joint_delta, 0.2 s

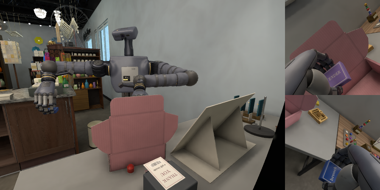R joints 57 94 -56 120 80 -55 22, 457 -401 1057, 0 0 -100, 99 16 0, 47, tips 15 14 124, 21 76 125, 4 76 125, -12 76 121, -27 72 110. L joints 80 24 -91 114 16 -83 88, 570 -7 1043, 43 -7 -90, -89 11 -44, 46, tips 16 -14 125, 21 -75 125, 4 -75 126, -13 -75 121, -28 -90 109. Torso joints 738. Base. Camera 1146 -72 1262, -96 15 -21, 16 99 0

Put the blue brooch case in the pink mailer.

R500500500500500500500485t500512498i500495499m500497500r500498499l500500500 L491488518468560481494485t500488499i500506499m500504499r500502499l500500500 B500500500
